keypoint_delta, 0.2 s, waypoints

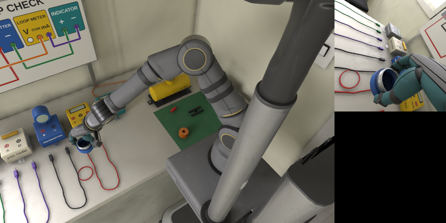R -292 746 471, -1 100 0, -99 -1 15, 53, tips 13 6 105, 18 71 105, 3 71 105. Base. Camera 882, 0 77 64, 100 0 0

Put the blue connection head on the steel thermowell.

R547486559486499507513499492t501512500i500492499m500496499 B500500500
